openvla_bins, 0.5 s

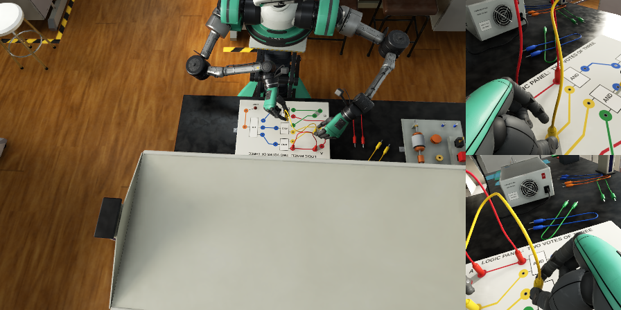R 226 -166 1447, 66 64 40, -57 77 -28, 1, tips 16 35 124, 16 57 125, 6 45 63, -11 42 56, -22 42 51. L 367 -109 1448, -40 10 91, 49 -82 30, 10, tips 15 -29 124, 15 -64 125, 6 -45 72, -10 -42 64, -21 -38 58. Base. Camera 1396, -8 -39 -92

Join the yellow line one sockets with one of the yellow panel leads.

129 134 123 130 119 128 0 128 128 128 128 128 128 128 128 128 128 128 128 128 128 128 135 129 121 128 128 128 33 128 128 128 128 128 128 128 129 129 128 129 129 128 127 129 128 128 128
